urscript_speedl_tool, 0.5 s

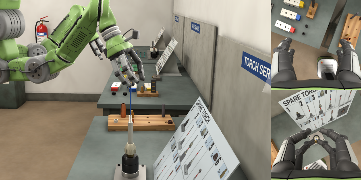R -1 233 977, 45 86 -22, -44 0 -90, 23, tips 18 -19 147, 18 19 146, -18 10 147, -18 -9 147. L -189 268 1747, 44 89 14, 30 0 -95, 126, tips 18 74 147, 18 -74 147, -18 -74 147, -18 74 147. Base. Camera 1363, 0 26 97, 100 -1 0

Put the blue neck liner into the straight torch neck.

speedl(in_tool([-0.005, 0.000, 0.010, 0.00, 0.00, 0.00]), a=5) # right
rq_move(209) # right
set_thumb([0.000, 0.000, 0.000]) # right
set_index([0.000, 0.000, 0.000]) # right
set_middle([0.000, 0.000, 0.000]) # right
set_ring([0.000, 0.000, 0.000]) # right
speedl(in_tool([0.000, 0.000, -0.001, 0.00, 0.00, 0.00]), a=5) # left
rq_move(0) # left
set_thumb([0.000, 0.000, 0.000]) # left
set_index([0.000, 0.000, 0.000]) # left
set_middle([0.000, 0.000, 0.000]) # left
set_ring([0.000, 0.000, 0.000]) # left
set_base([0.000, 0.000, 0.000])
